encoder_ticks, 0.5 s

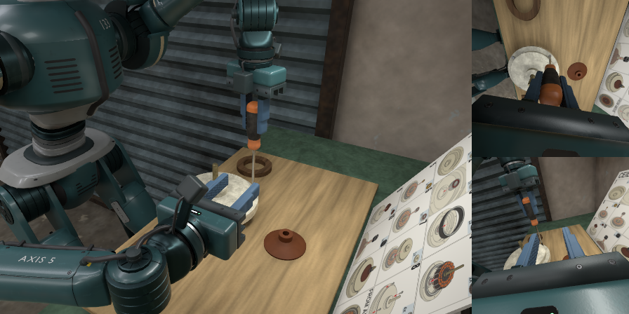R joints 55 39 -56 72 -29 65 -88, 541 -91 1022, -1 100 0, 100 1 0, 44. L joints 128 21 -126 94 -55 71 132, 470 99 1037, 1 0 -100, 97 -23 1, 29. Torso joints 384. Base. Camera 759 -464 1318, -44 75 -49, 86 51 0
2676,2488,1415,2871,1716,2792,1042,44,3505,2289,614,3117,1422,2854,3553,29,384,0,0,2048

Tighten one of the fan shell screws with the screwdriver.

2677,2488,1415,2870,1716,2792,1043,44,3460,2316,665,3122,1370,2880,3162,0,383,0,0,2048
